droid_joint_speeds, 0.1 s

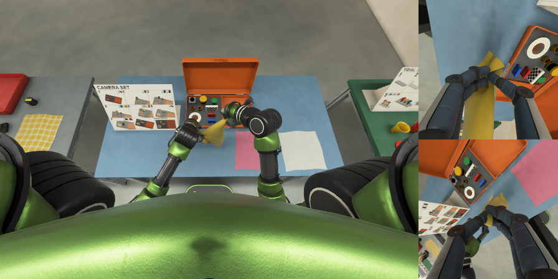R joints -14 -14 144 27 -75 146, 420 -78 344, 33 16 -93, -58 -75 -33, 0, tips 0 -4 146, 12 3 147, -12 6 148. L joints -31 -17 123 -23 -65 -132, 407 54 191, 12 -20 -97, 98 20 8, 0, tips 0 7 143, 12 -5 145, -12 -6 145. Torso joints 823. Base. Head 0 69. Camera 88 0 953, 36 0 -93, 0 -100 0

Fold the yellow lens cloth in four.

[-0.03, 0.01, 0.03, -0.03, -0.02, 0.04, 1.00, 0.000, 0.000, 0.000, 0.000, 0.000, 0.000, 0.000, 0.000, 0.000, 0.00, 0.00, 0.00, 0.00, 0.00, 0.00, 1.00, 0.000, 0.000, 0.000, 0.000, 0.000, 0.000, 0.000, 0.000, 0.000, 0.000, 0.000, 0.000, 0.00, 0.00, 0.00]
